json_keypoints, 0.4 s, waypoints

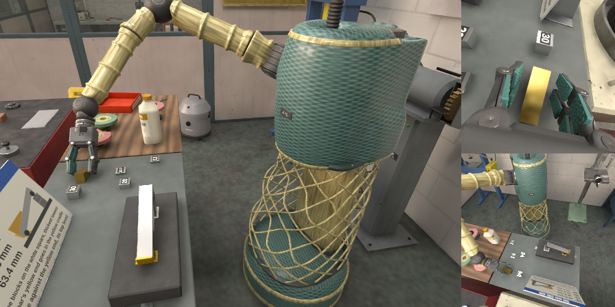R 880 -239 35, 29 67 -68, 92 -40 0, 56. Camera 835 694 598, -43 -73 -53, -87 50 2
{"arm": {"points": [844.9, -319.3, 116.9, 844.8, -223.8, 34.9, 914.6, -253.9, 35.0]}}

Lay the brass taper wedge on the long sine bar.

{"arm": {"points": [844.9, -319.5, 117.0, 864.3, -232.4, 35.0, 895.7, -246.1, 35.0]}}
